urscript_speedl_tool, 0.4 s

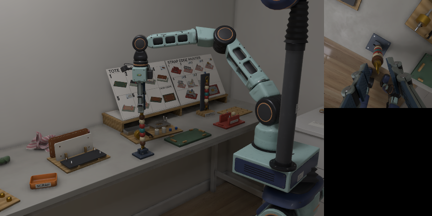R -95 440 1435, -1 100 -1, 10 1 99, 36. Base. Camera 677, 0 30 95, 100 1 0

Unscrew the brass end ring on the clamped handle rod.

speedl(in_tool([0.000, 0.001, 0.000, 0.00, 0.01, 0.81]), a=5)
rq_move(188)
set_base([0.000, 0.000, 0.000])
